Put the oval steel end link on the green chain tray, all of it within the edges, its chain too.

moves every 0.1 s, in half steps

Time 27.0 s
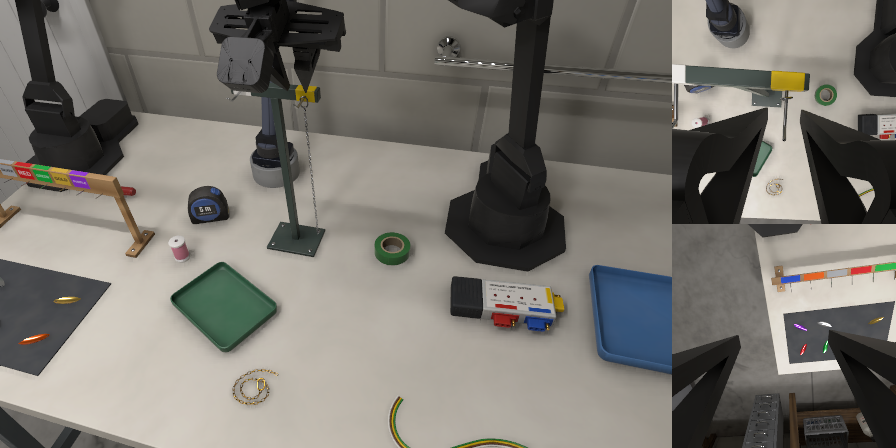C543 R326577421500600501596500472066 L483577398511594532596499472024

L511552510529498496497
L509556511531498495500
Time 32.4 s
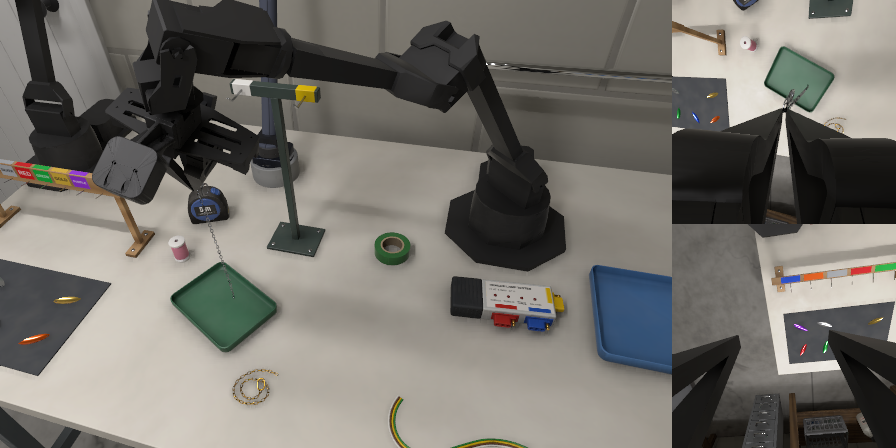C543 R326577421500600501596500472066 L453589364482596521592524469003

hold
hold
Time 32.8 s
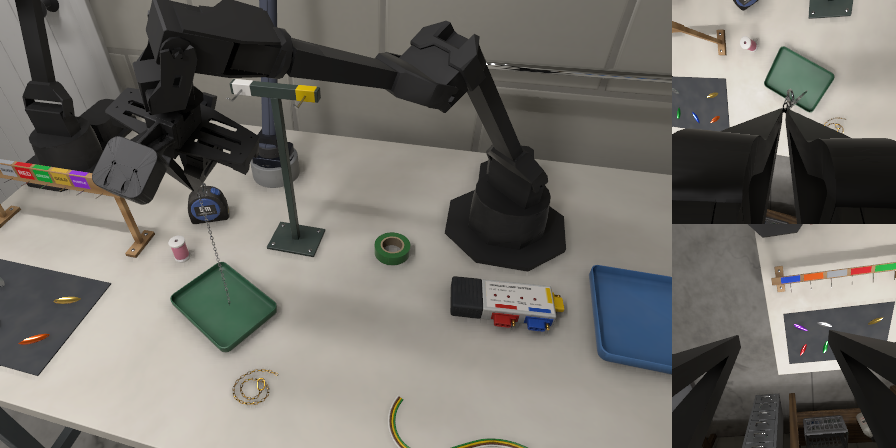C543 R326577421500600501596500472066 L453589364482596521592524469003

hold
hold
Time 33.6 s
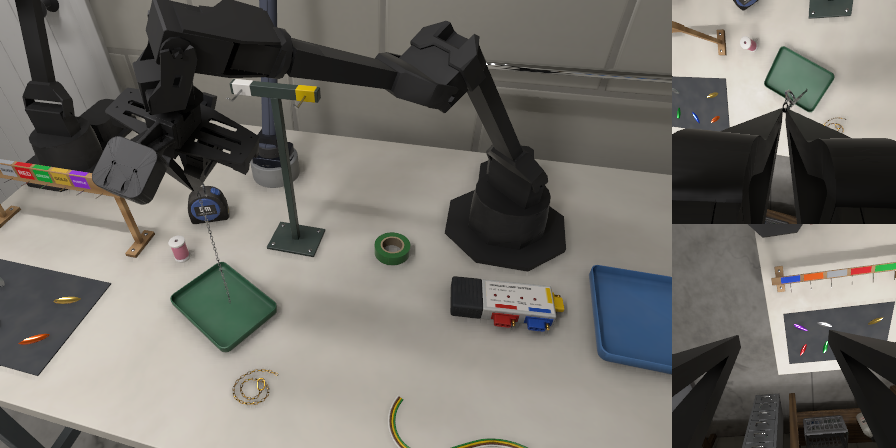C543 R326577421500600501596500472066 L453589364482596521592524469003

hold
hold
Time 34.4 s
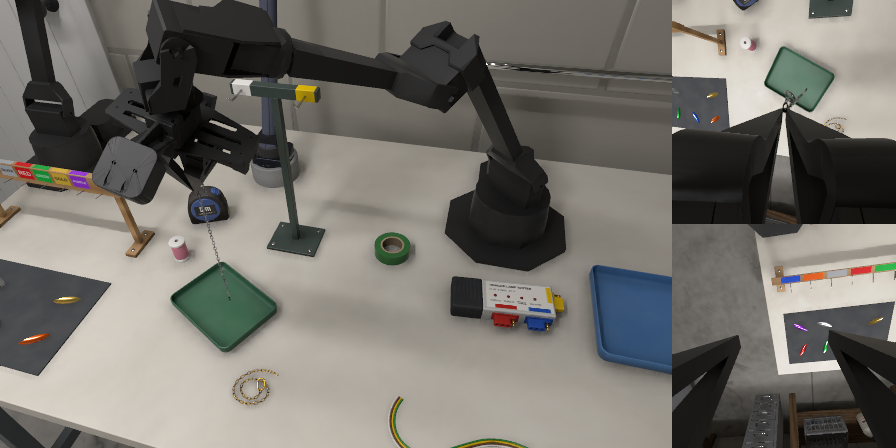C543 R326577421500600501596500472066 L453589364482596521592524469003

hold
hold
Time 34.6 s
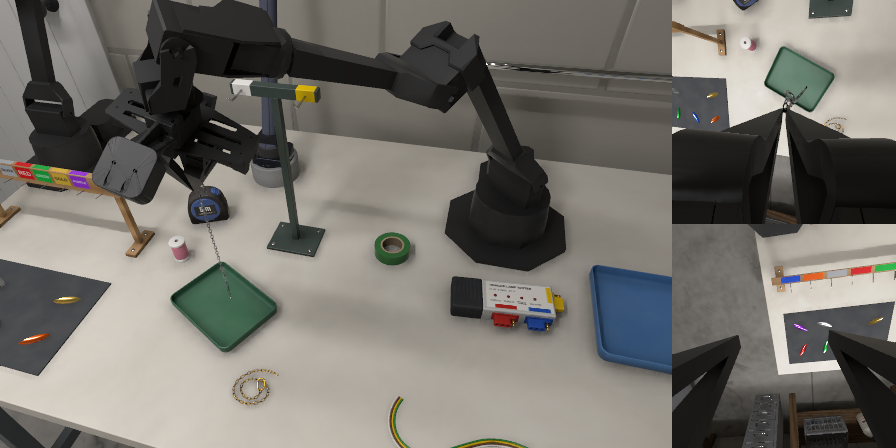C543 R326577421500600501596500472066 L453589364482596521592524469003

hold
hold
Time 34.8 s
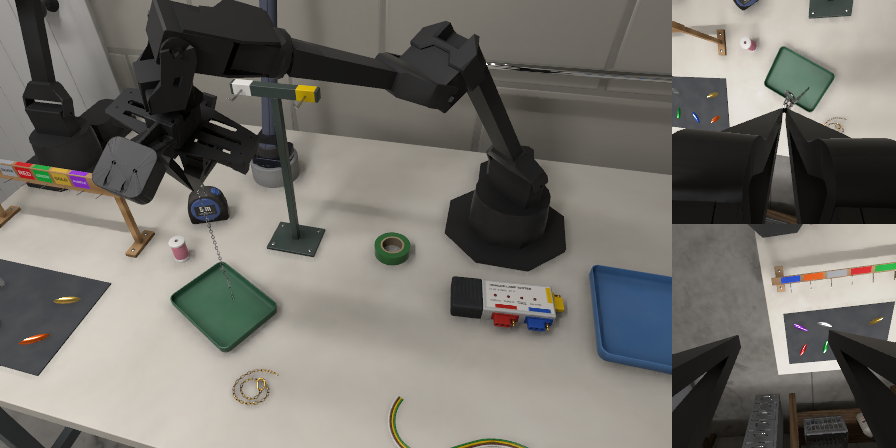C543 R326577421500600501596500472066 L453589364482596521592524469003

hold
hold
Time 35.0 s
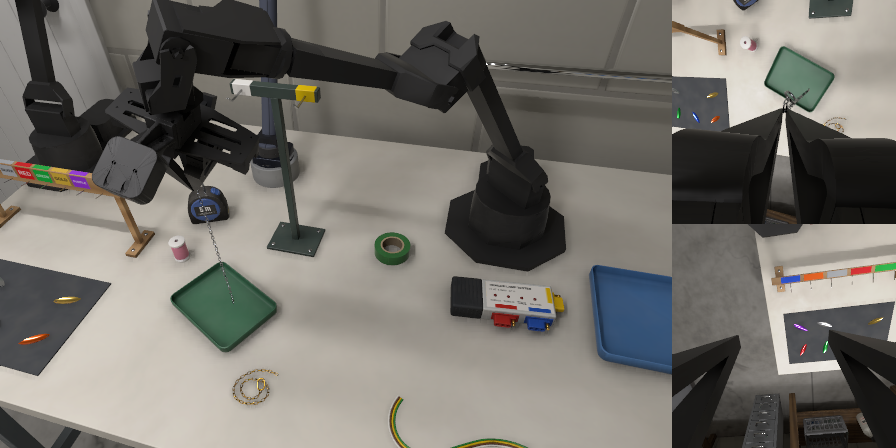C543 R326577421500600501596500472066 L453589364482596521592524469003

hold
hold
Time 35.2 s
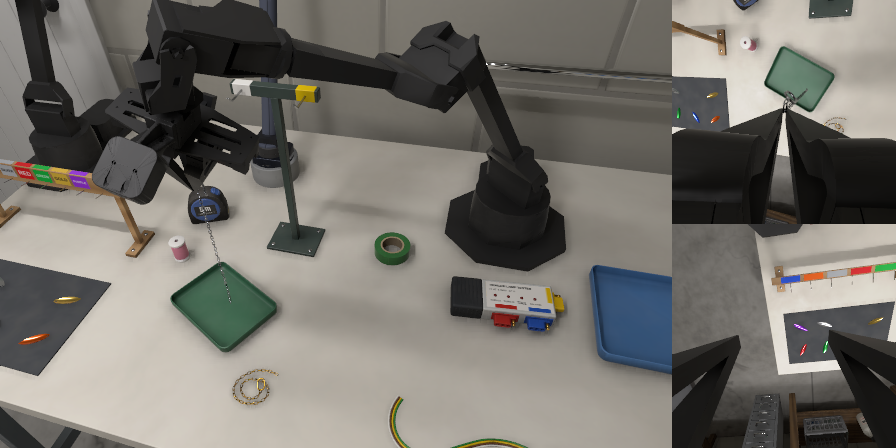C543 R326577421500600501596500472066 L453589364482596521592524469003

hold
hold
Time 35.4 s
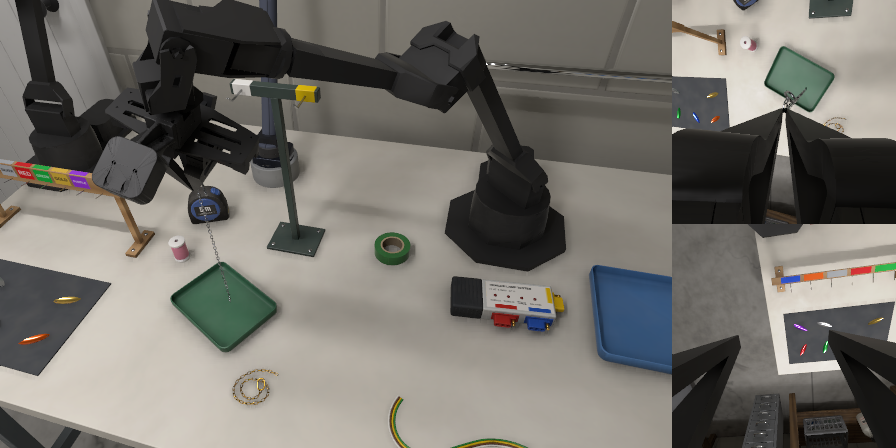C543 R326577421500600501596500472066 L453589364482596521592524469003

hold
hold
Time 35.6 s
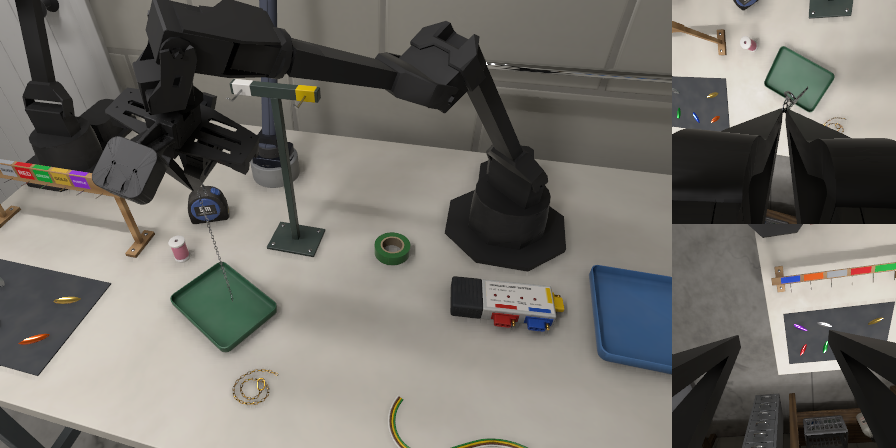C543 R326577421500600501596500472066 L453589364482596520592524469003

hold
hold
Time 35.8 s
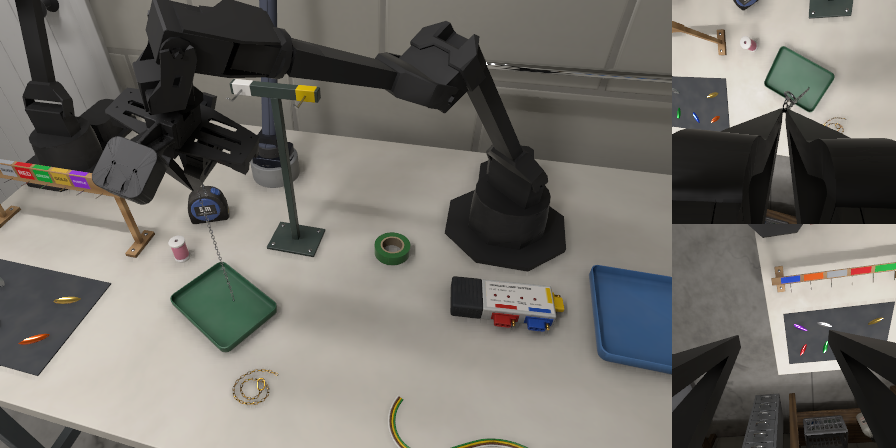C543 R326577421500600501596500472066 L453589364482596520592524469003

hold
hold
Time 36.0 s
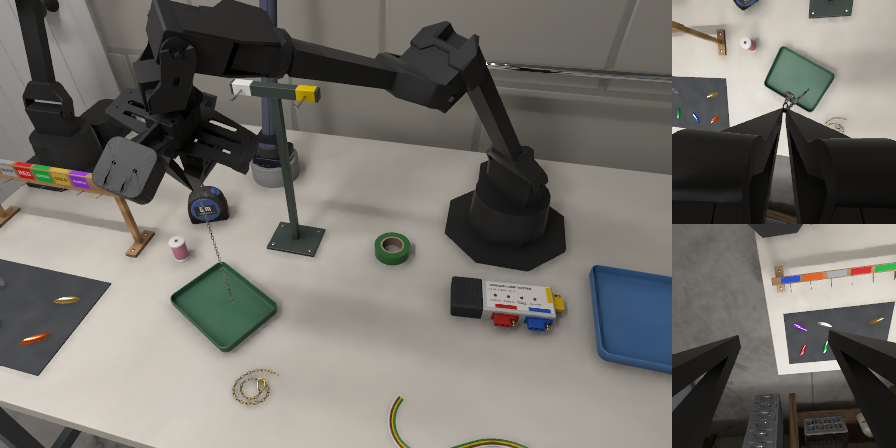C543 R326577421500600501596500472066 L453589364482596520592524469003

hold
hold
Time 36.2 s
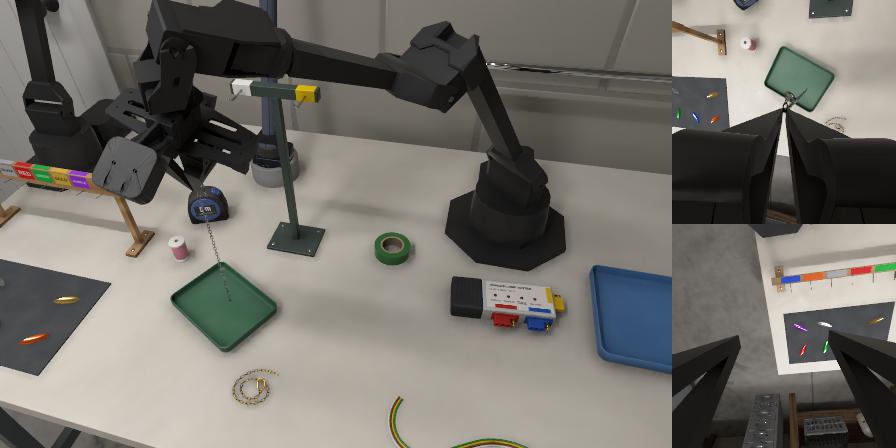C543 R326577421500600501596500472066 L453589364482596520592524469003

hold
hold
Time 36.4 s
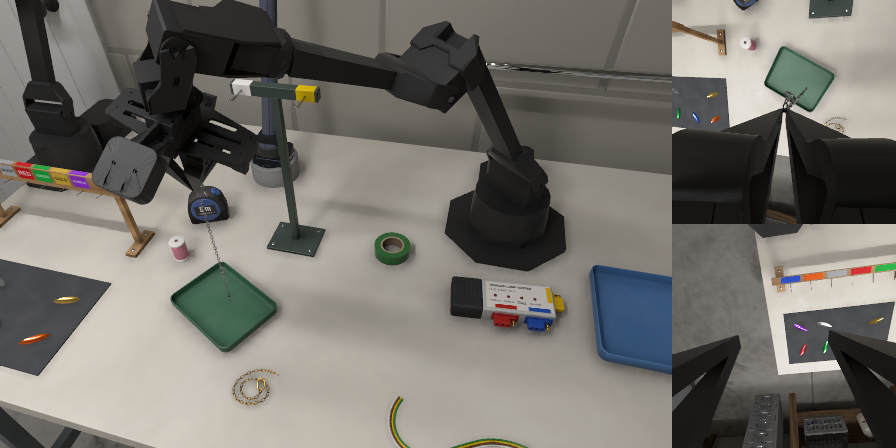C543 R326577421500600501596500472066 L453589364482596520592524469003

hold
hold
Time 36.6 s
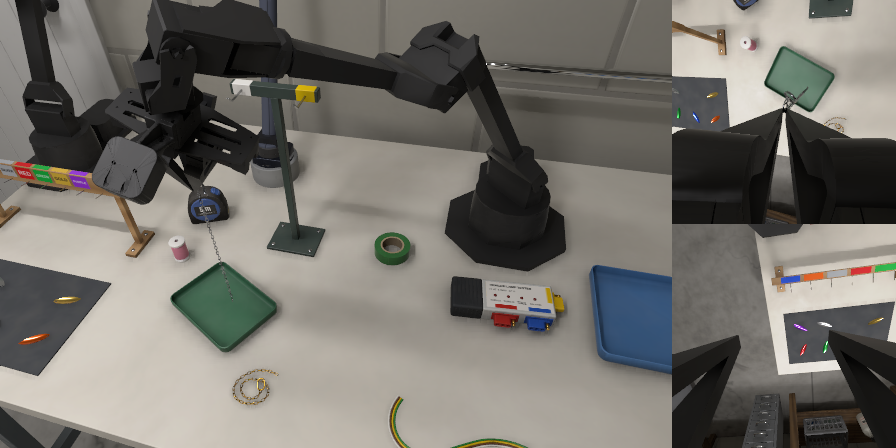C543 R326577421500600501596500472066 L453589364482596520592524469003

hold
hold
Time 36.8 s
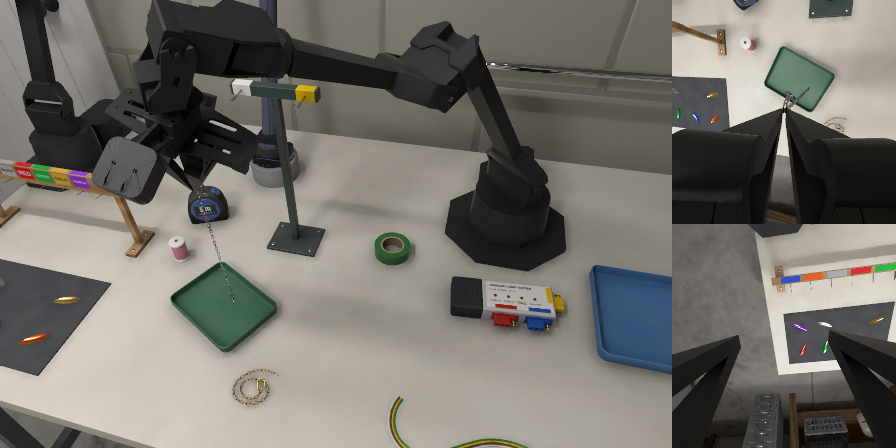C543 R326577421500600501596500472066 L453589364482596521592524469003

hold
hold
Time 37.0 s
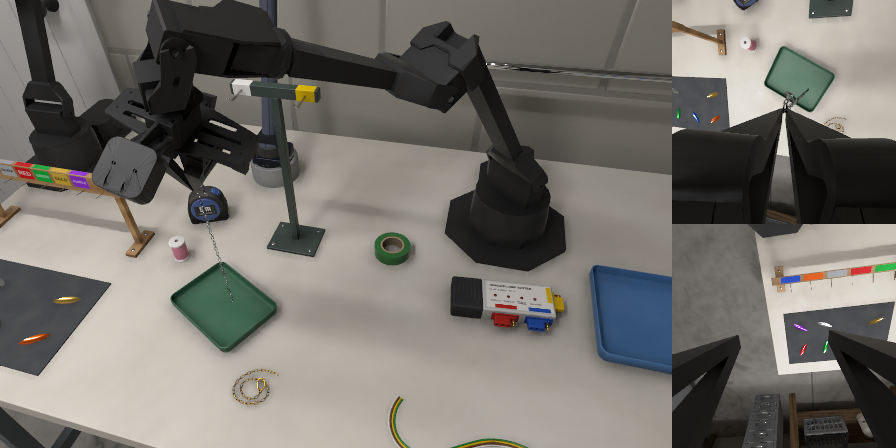C543 R326577421500600501596500472066 L453589364482596521592524469003

hold
hold
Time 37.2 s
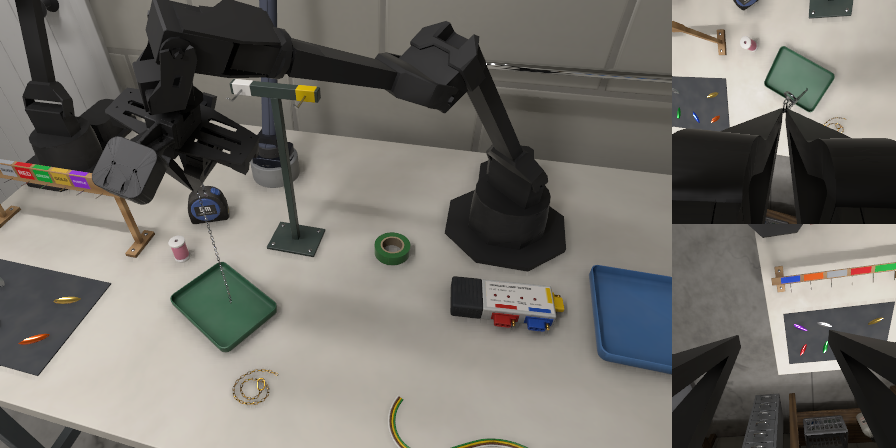C543 R326577421500600501596500472066 L453589364482596521592524469003

hold
hold
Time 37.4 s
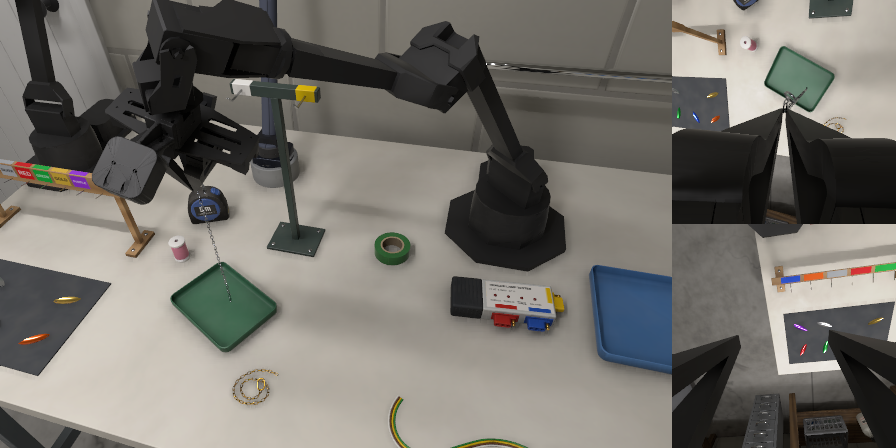C543 R326577421500600501596500472066 L453589364482596521592524469003

hold
hold
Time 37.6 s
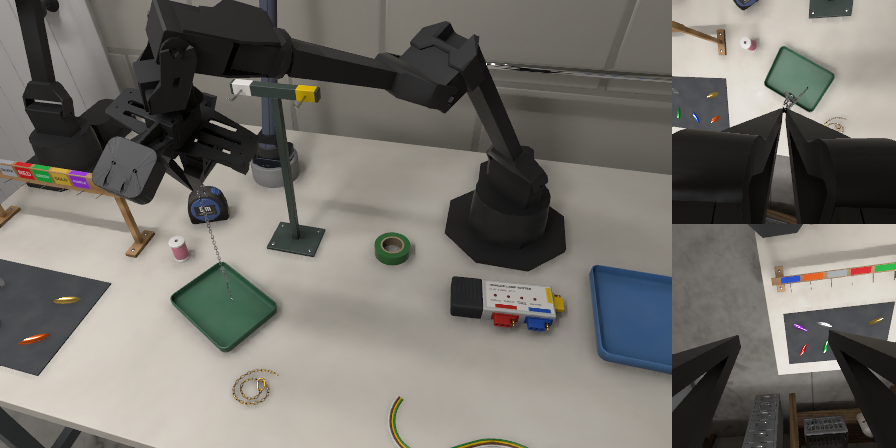C543 R326577421500600501596500472066 L453589364482596521592524469003

hold
hold
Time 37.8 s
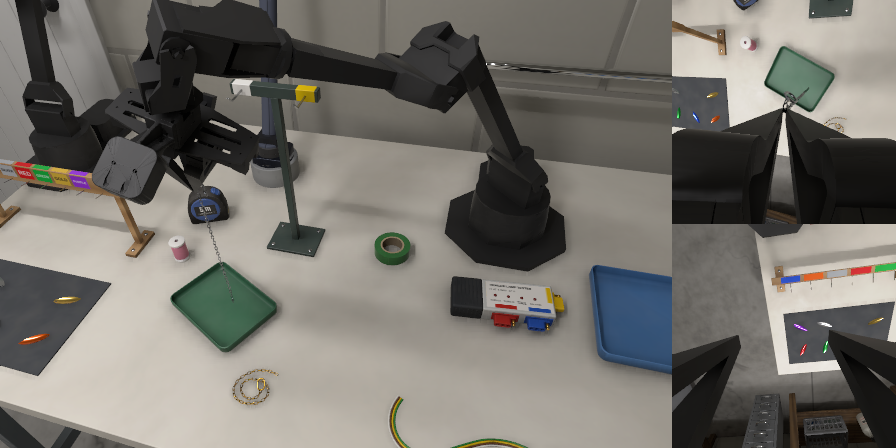C543 R326577421500600501596500472066 L453589364482596521592524469003

hold
hold
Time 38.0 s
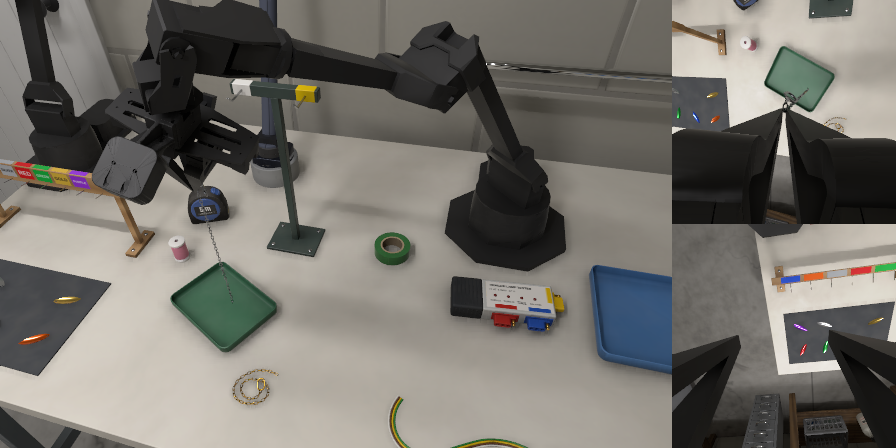C543 R326577421500600501596500472066 L453589364482596521592524469003

L504488505
L509490509497500503500
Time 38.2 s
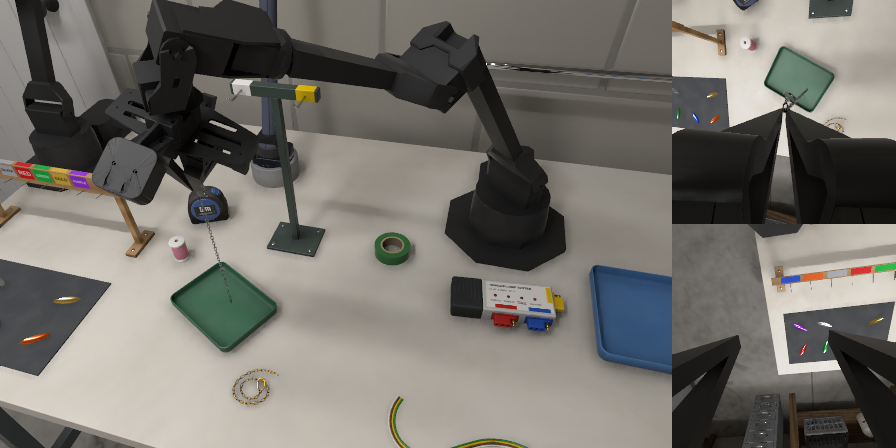C543 R326577421500600501596500472066 L453589364483596521592523469003

L506510513497502499500
L503526516499502498500
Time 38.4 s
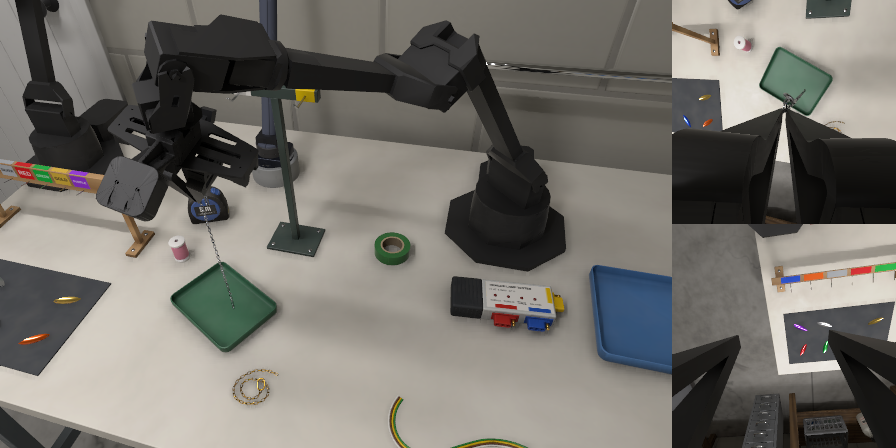C543 R326577421500600501596500472066 L453593364485596522593521470003

L499552516501502493500
L494582516504500489500
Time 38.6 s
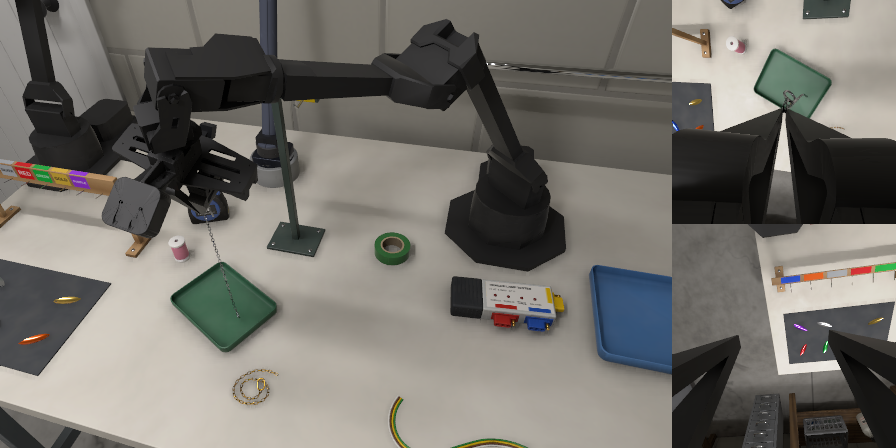C543 R326577421500600501596500472066 L452600366489597523594518470003

L495594513505500487500
L497604512506500484500
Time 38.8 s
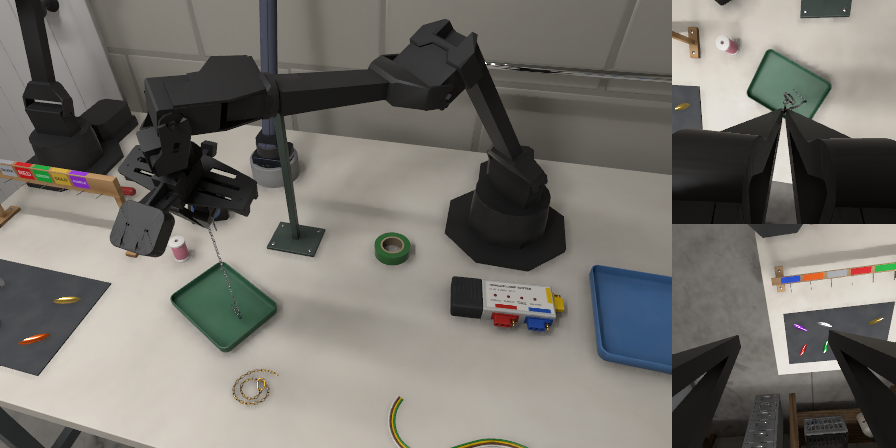C543 R326577421500600501596500472066 L452608367492597525594515470003

L498610510507500481500
L496612511507500481500
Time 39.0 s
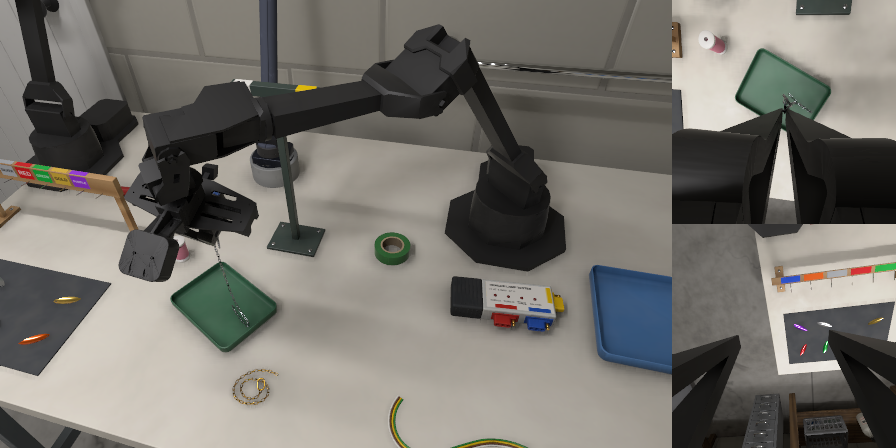C543 R326577421500600501596500472066 L452614367496596526595512470003

L492616517507500481500
L487620524508500483500
